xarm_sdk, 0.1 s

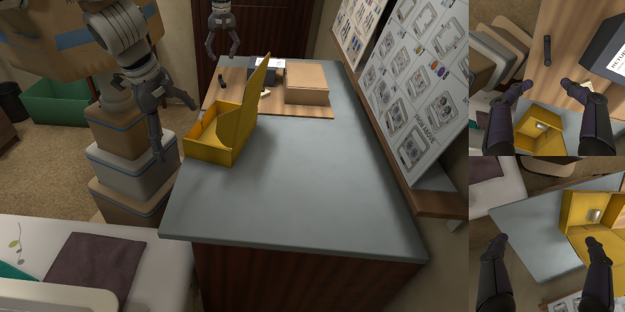R 413 -206 182, 12 27 -95, -8 96 26, 126, tips 0 -74 146, 0 74 146. L 260 285 138, 1 -1 -100, 75 66 0, 46, tips 0 31 146, 0 -31 147. Base. Camera 727 -579 535, -32 67 -67, 90 44 1
right.set_servo_cartesian([412.6, -206.0, 182.0, 164.6, 7.8, -177.1])
right.set_gripper_position(850)
right.move_thumb(0.0, -74.5, 146.1)
right.move_index(0.0, 74.4, 146.4)
left.set_servo_cartesian([260.3, 285.4, 138.1, -179.9, 0.7, 131.4])
left.set_gripper_position(309)
left.move_thumb(0.0, 31.3, 146.4)
left.move_index(0.0, -31.1, 146.6)
base.move(0.0, 0.0, 0.0)

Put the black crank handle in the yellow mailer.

right.set_servo_cartesian([413.2, -205.8, 181.5, 164.5, 7.9, -177.1])
right.move_thumb(0.0, -74.3, 145.6)
right.move_index(0.0, 73.5, 146.7)
left.set_servo_cartesian([256.3, 291.4, 103.4, -180.1, -0.2, 131.0])
left.set_gripper_position(311)
left.move_thumb(0.0, 32.1, 145.9)
left.move_index(0.0, -31.8, 146.6)
